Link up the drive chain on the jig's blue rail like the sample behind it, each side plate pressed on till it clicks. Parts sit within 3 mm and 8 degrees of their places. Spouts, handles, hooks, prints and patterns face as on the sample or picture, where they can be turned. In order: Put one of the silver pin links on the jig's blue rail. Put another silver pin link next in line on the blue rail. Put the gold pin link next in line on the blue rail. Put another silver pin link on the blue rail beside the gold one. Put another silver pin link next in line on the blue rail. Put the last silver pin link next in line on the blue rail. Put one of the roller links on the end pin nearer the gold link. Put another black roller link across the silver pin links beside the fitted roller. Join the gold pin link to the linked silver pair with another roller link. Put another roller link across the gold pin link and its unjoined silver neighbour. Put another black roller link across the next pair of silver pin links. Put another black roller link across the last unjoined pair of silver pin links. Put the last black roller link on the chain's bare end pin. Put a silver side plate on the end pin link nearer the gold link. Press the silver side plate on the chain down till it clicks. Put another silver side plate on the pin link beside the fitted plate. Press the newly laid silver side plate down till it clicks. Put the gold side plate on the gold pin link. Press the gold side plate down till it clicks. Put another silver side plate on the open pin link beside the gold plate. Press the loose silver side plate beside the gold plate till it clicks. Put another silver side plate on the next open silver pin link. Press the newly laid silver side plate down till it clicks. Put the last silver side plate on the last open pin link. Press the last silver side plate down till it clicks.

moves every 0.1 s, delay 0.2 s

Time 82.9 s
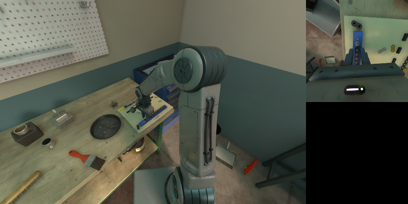C544 R484647363500600500415500552021e524529310

R484500483500460500500
R485502484500462500500
R486503486500467500500
R488503488500474500500
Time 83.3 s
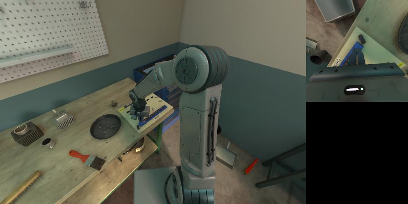C544 R477647356500600500400500497003e524529310

R492502491500481500500
R496502495500489500500
R498501498500495500500
hold
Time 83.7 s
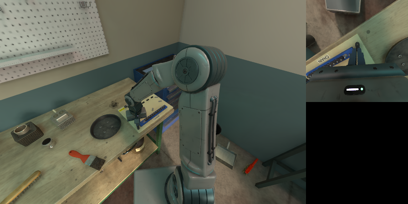C544 R473648352500600500405500468003e523529310

hold
R501500500500500500500
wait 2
R500506500e501503507
R500512500
